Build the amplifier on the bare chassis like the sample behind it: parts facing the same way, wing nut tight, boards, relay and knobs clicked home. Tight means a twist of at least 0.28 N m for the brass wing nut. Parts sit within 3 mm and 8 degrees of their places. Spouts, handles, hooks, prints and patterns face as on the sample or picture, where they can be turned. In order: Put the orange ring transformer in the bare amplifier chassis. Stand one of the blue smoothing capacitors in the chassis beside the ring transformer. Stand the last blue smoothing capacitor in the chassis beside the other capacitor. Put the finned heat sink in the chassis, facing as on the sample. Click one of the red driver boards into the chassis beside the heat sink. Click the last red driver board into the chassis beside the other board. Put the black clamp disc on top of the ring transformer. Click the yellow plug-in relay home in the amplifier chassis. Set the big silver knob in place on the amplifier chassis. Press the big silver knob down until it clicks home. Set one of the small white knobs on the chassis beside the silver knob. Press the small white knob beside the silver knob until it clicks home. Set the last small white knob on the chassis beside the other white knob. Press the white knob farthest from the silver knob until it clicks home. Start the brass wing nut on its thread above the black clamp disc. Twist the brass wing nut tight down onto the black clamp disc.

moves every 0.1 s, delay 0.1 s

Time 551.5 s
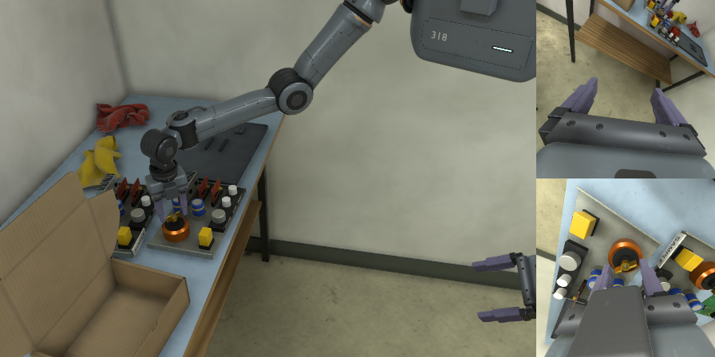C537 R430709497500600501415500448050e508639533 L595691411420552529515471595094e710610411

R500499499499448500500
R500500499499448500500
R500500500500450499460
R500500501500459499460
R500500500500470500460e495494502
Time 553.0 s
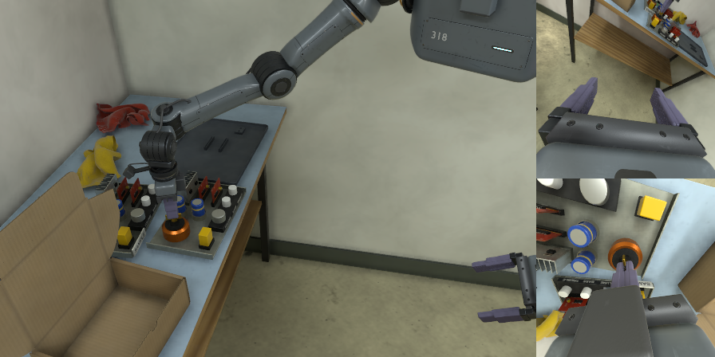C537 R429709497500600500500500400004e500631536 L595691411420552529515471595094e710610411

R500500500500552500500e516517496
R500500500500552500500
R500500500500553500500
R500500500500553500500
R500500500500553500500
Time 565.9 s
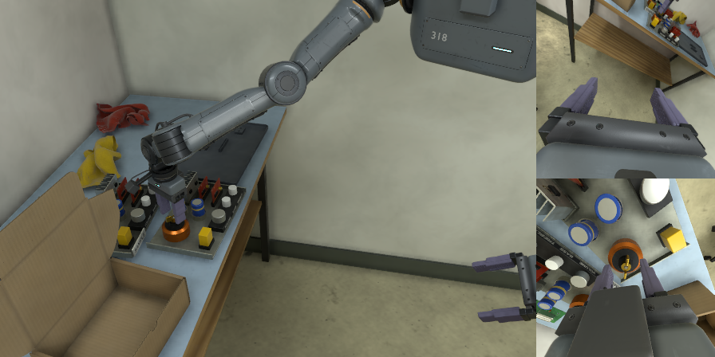C537 R430709497500600500581500441050e504623510 L595691411420552529515471595094e710610411

R500500500500447500500
R500500500500448500500e510518510
R499500500500448500500
R500500500499447500500
R500500500499447500500
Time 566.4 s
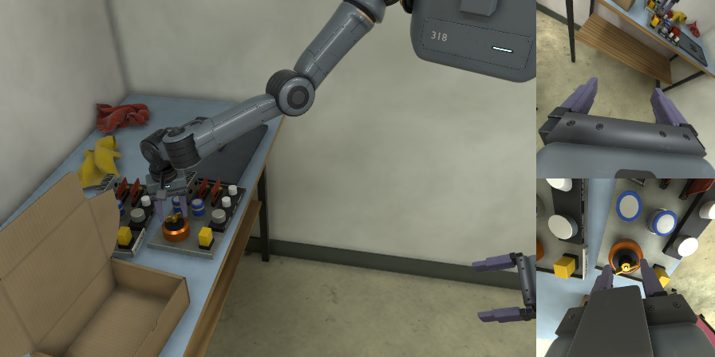C537 R429709497500600501593500536050e508631515 L595691411420552529515471595094e710610411

R500501500500448500500
R500500500500448500500
R499499500499447500500
R500500501499447500500
R500500500500448500500
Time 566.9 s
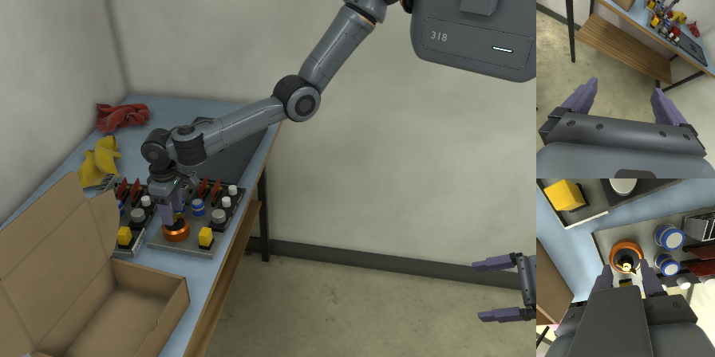C537 R429709497500600500519500598050e512639522 L595691411420552529515471595094e710610411

R500500500500448500500
R499500500500448500500
R500501500500448500500
R500500500499447500500
R500500500499448500500
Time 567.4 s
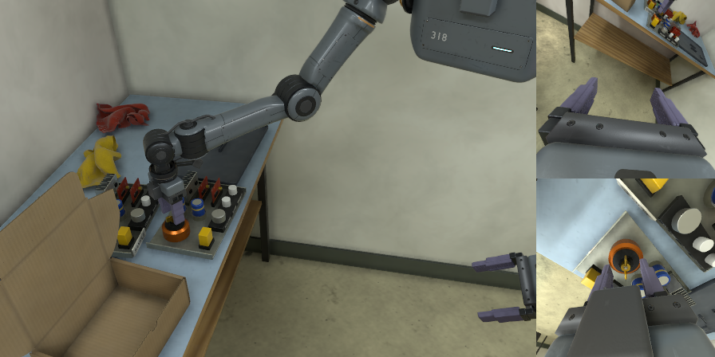C537 R429709497500600500421500561050e513642529 L595691411420552529515471595094e710610411

R500500500500448500500
R500500500500448500500
R499499500500448500500
R500500500500447499500
R500500500500447499500
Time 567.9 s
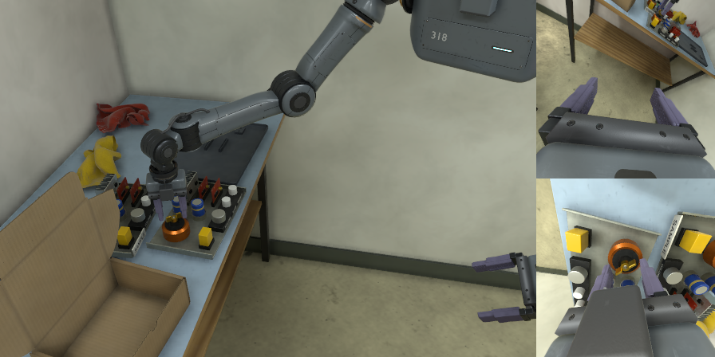C537 R429709497500600501403500476050e511641532 L595691411420552529515471595094e710610411

R500500499499448500500
R500500499499448500500
R500500500500448500500
R500499500500448500500e487487503
R500500500500450499460
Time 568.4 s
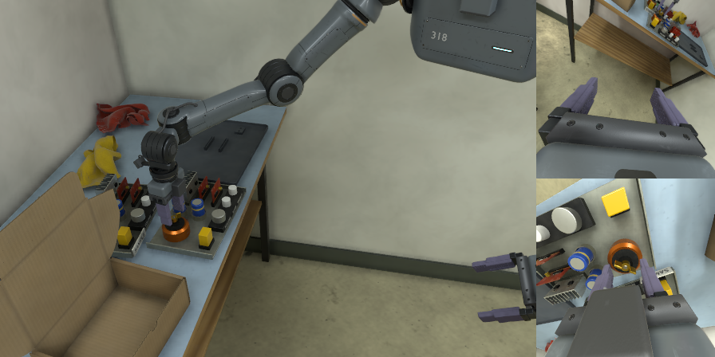C537 R429709496499600500468500405050e503634535 L595691411420552529515471595094e710610411

R500501500500459499460
R499500500500470500460
R500499500499484500500
hold
R500500501500500500463
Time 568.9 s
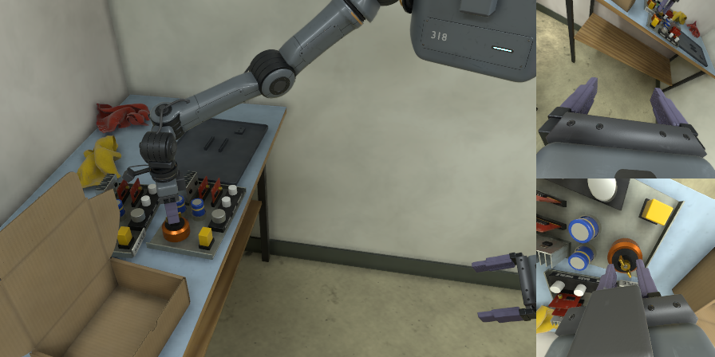C537 R429709497500600500525500403030e498629536 L595691411420552529515471595094e710610411

R500500500
hold
hold
R500500500500515500500
R500500500500530500500e508510498
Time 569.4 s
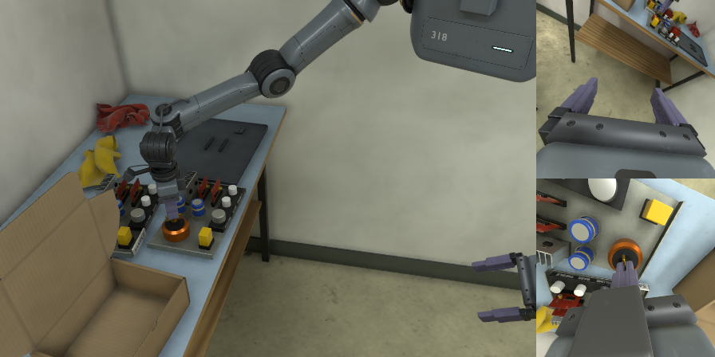C537 R429709497500600500522500402004e498629536 L595691411420552529515471595094e710610411

R500500500500539500500
R500500500500544500500
R500500500500546500500
R500500500500546500500
R500500500500546500500
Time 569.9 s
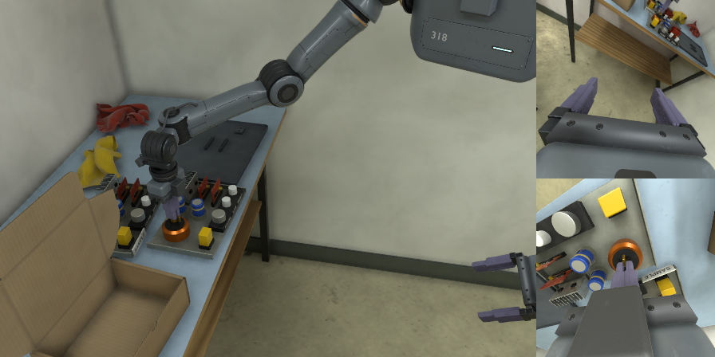C537 R430709497500600500446500416004e503635535 L595691411420552529515471595094e710610411

R500500499500546500500
R500500499500542500500
R500500499500534500500
R500500499500520500500
hold
